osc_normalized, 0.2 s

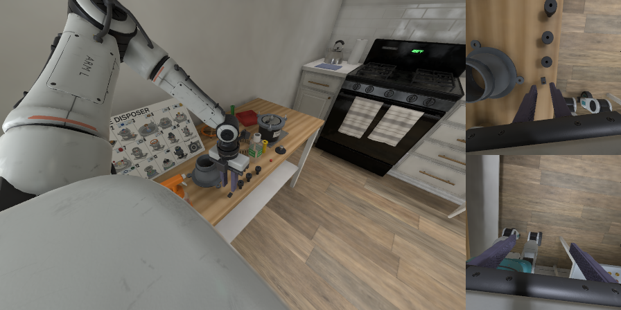R 312 -202 355, 0 0 -100, 0 -100 0, 128. L 380 328 73, 1 0 -100, 20 -98 0, 30. Base. Head 45 42. Camera 129 59 561, 53 52 -67, 71 -71 0

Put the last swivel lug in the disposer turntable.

[0.000, 0.000, 0.000, 0.000, 0.000, 0.000, -1.00, 0.009, 0.000, -0.070, 0.000, 0.000, 0.000, 0.53, 0.000, 0.000, 0.000, 0.000, 0.000]
